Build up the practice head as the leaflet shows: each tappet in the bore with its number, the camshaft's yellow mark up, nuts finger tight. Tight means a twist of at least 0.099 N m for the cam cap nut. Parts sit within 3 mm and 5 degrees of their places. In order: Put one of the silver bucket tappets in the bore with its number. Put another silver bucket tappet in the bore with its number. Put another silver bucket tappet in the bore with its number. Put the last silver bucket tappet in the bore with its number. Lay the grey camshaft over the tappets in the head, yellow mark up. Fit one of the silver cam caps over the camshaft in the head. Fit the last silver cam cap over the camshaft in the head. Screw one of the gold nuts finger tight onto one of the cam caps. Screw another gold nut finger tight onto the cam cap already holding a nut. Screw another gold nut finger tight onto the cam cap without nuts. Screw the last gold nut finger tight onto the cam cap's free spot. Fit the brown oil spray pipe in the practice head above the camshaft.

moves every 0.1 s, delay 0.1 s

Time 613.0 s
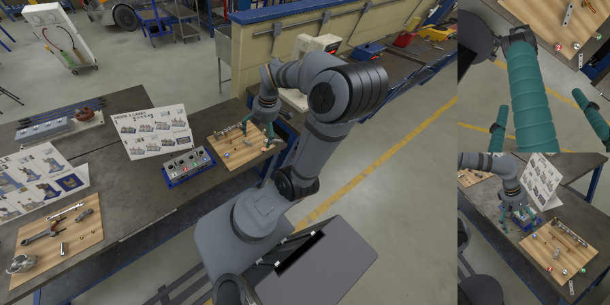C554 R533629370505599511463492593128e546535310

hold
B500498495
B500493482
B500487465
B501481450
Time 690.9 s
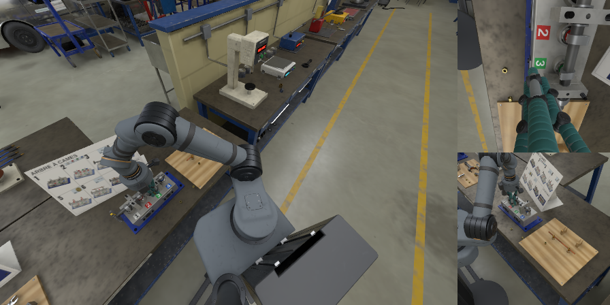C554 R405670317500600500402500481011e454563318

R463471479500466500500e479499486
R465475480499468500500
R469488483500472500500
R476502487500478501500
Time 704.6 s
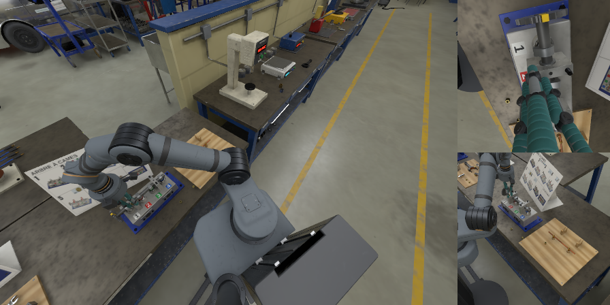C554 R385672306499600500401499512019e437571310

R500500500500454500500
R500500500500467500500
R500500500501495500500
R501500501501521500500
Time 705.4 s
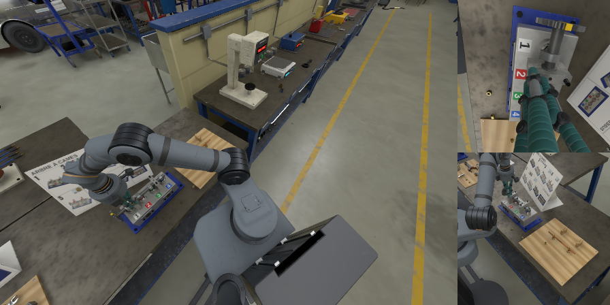C554 R385672306499600500401499486012e437571309

R500500501499555500500
R501500501499556500500
R500500500500555500500
R500499500500555500500
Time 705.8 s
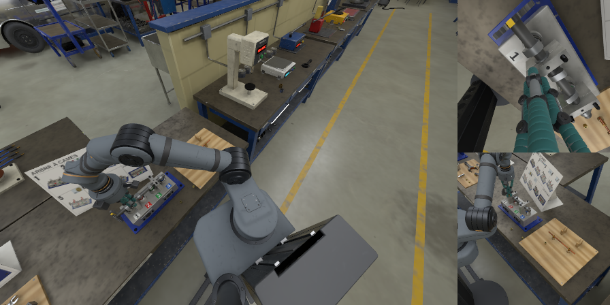C554 R385672306499600500423499564012e438572310

R500499500500555500500e503505501
R500499501500555500500
R501499501500555500500
R500499501500556500500
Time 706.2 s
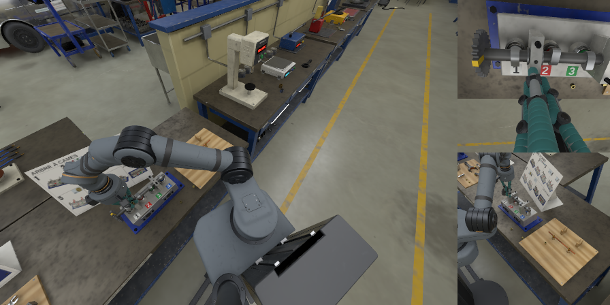C554 R385672306500600500495500600012e438574310

R500499501500555500500
R501499500500555501500
R501499500500555501500
R501499501500555500500
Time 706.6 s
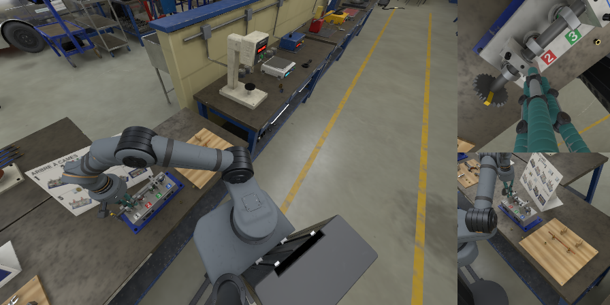C554 R385672306500600500563500578012e439575310

R500499501500555500500e502505501
R500499500500555500500
R501499500500556500500
R501499500500555500500
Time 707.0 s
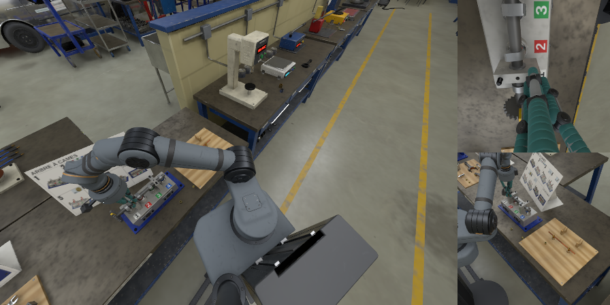C554 R385672306499600500600501495012e439576310

R501499501500555500500
R501499501500555500500
R501499500500555500500e501506500
R501499500500551499500
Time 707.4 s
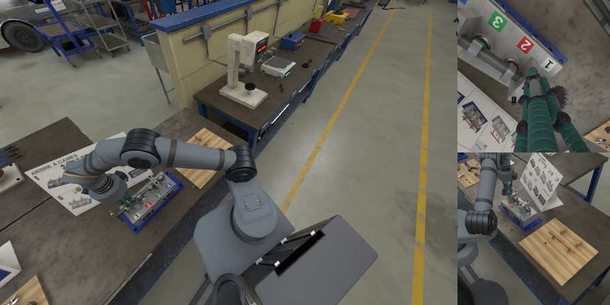C554 R385672306499600500564501423012e440577311

R501499500500533500500
R501499500500512500500
hold
hold
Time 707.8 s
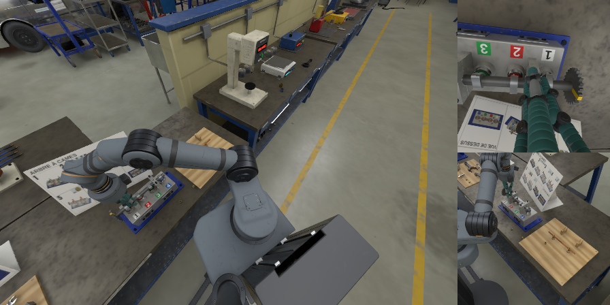C554 R385671306499600500520500402012e441578311

R501499500500499500510
R501499500500494500507
R500499500500475499500
R499500500500456499500
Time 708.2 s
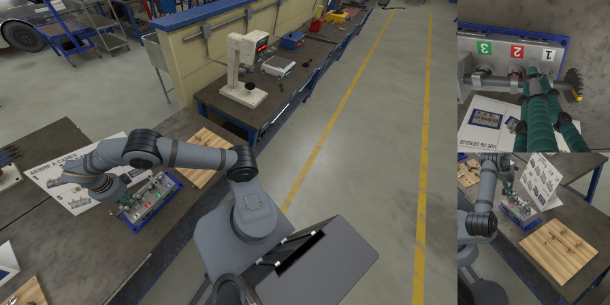C554 R385671306499600500521500402015e441577311

R499501500500447500500
R500500500500444500500
R501499500500445500500
R500500500500445500500
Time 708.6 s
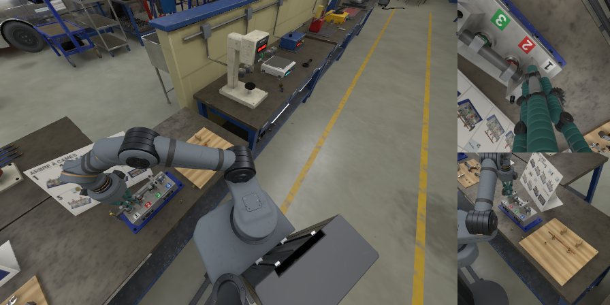C554 R385671306500600500582500443019e439576310

R500501500500444500500
R500500500500445500500e501500500
R500499500500445500500
R500500500500446500500
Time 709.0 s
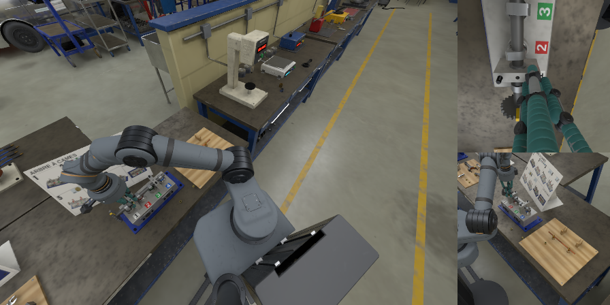C554 R385671306500600500597500523019e439574310

R500500500500446500500
R500500500500445500500
R500500500500445500500
R500500500500444499500
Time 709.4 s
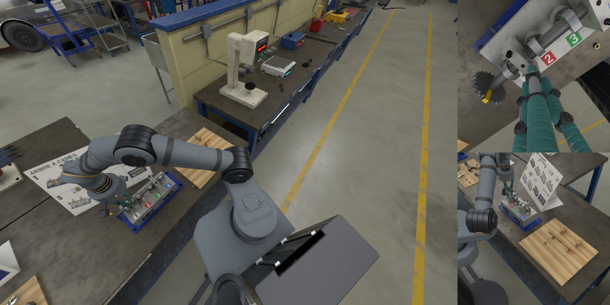C554 R385671306499600501559500581019e439573310

R500500500500446500500
R500500500500445500500
R500500500500445500500e499500500
R500500500500445499500
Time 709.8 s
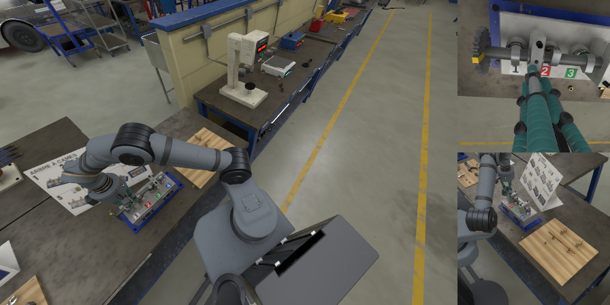C554 R385671306499600500470499595019e438571310

R500500500500445499500
R500500500500445500500
R500500500500446500500
R500500500500445500500
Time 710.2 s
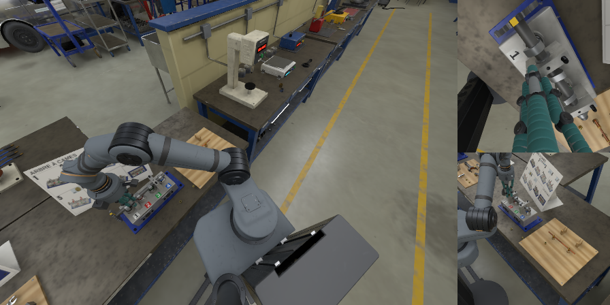C554 R385671306500600500409500542019e438571310

R500500500500445500500e500501500
R500500500500446500489
R500500501500454500500
R500500500500467500500
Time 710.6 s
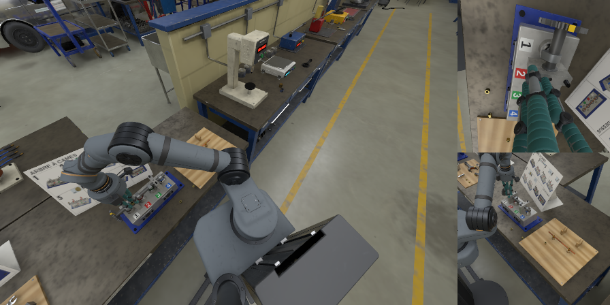C554 R385671306500600500407500463019e437570310

R500500500500494500500
R501500501500521500500
R501500501500541500500
R500500500500551500495
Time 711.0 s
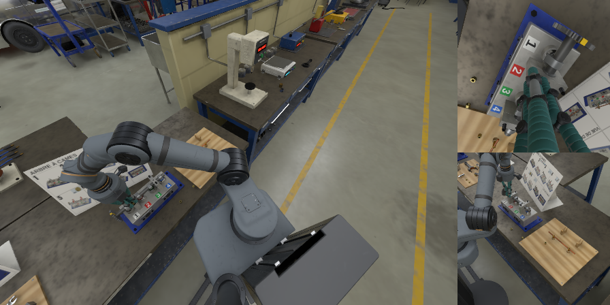C554 R385671306499600500416499445012e437570310

R500500500500555500504
R500500500500555500500e501504500
R501500501500555499500
R501500501500556500500
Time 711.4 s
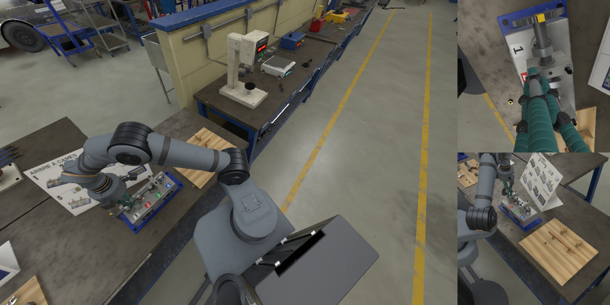C554 R385671306499600500404499527012e438570309

R501500501500556500500
R500500500500555500500
R500500500500555500500e502505501
R500499500500556500500
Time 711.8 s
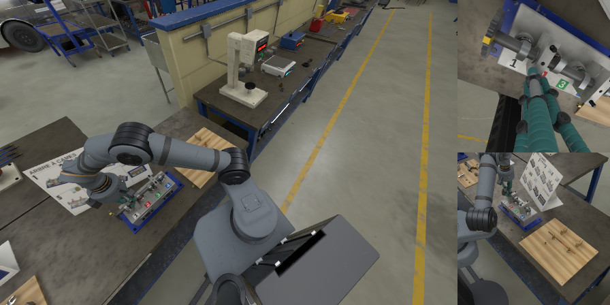C554 R385670306499600500455499589012e438571310

R501499501499555500500
R501499501500555500500
R500499501500555500500
R500499500500555500500
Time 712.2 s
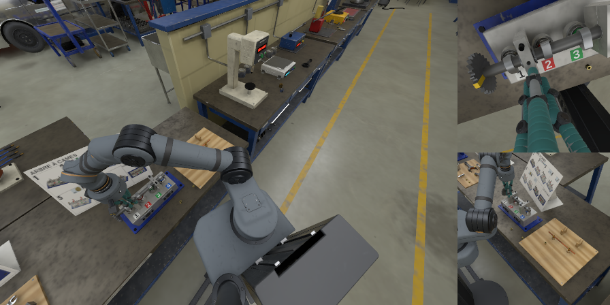C554 R385671306500600500536500593012e439573310

R500499500500555500500
R501499500500556500500
R501499501500555500500e505505502
R501499501500555500500
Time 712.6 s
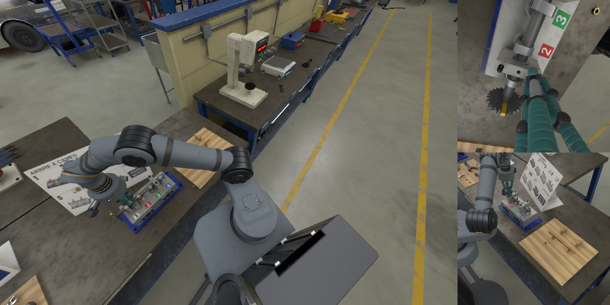C554 R385671306500600500589500546012e439574310

R501499501501556500500
R500499500501556500500
R501499500500555500500
R501499500500555500500
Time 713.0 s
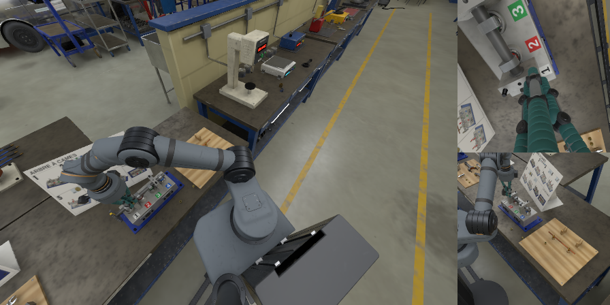C554 R385671306500600500589501455012e440575310

R501499501500555500500
R501499501500552500500
R501499500500532500500
R501499500500512499500
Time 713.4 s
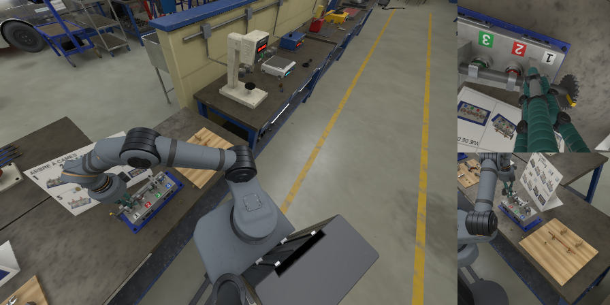C554 R385671306499600500530500404012e441576311

hold
hold
R501499500500498500510
R501499500500494500507
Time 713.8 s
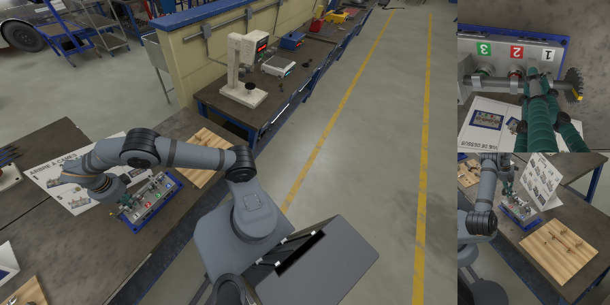C554 R385671306500600500519500402012e440577311

R500499500500475500500e501500500
R500500500500456500500
R500501500500447500500
R500500500500444500500
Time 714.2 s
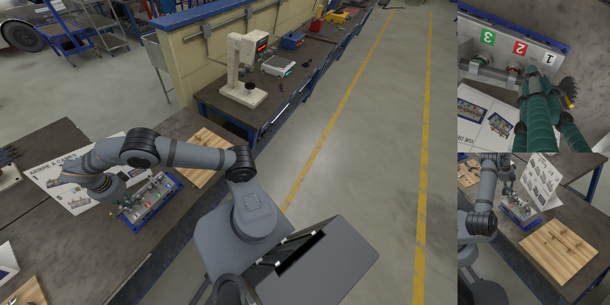C554 R385670306499600500543500410019e440576311

R499499500500444500500
R500500500500445500500
R500500500500445500500
R500500500500446500500e501501500
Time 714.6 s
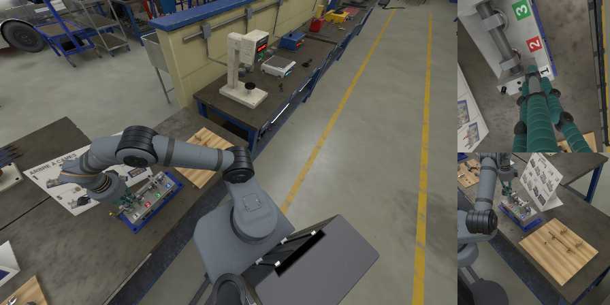C554 R385670306500600500596500471019e439574310

R500500500500446500500
R500500501500445500500
R500500500500444500500
R500500500500445500500
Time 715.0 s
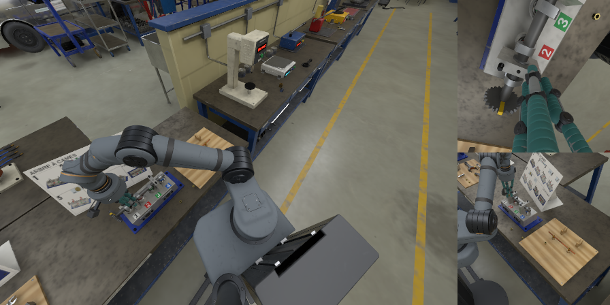C554 R385671306500600500586500551019e439574310

R500500500500446500500
R500500500500445500500
R500500500500445500500
R500500500500446499500
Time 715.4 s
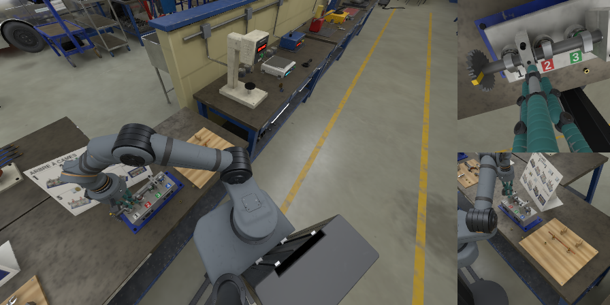C554 R385671306499600500510500599019e438572310

R500500500500446499500
R500500500500445500500
R500500500500445500500e500500500
R500500500500445500500
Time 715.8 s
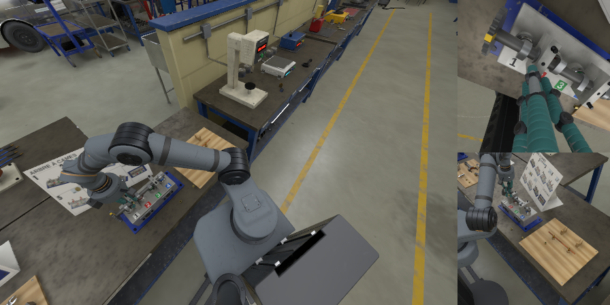C554 R385671306499600500442500582019e438571310

R500500500500446500500
R500500500500445500500
R500500500500444500500
R500500500500447500481
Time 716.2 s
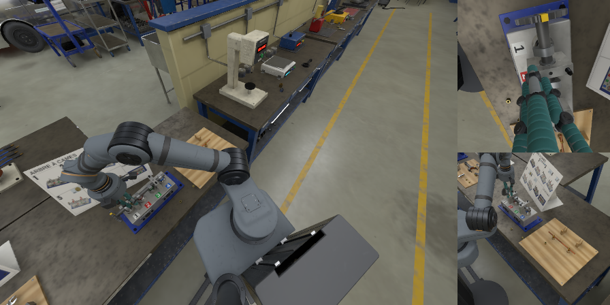C554 R385671306499600500400499502019e437570310

R500500500500454500500
R500500500500467500500
R500500500501494500500e501503499
R500500500501521500500
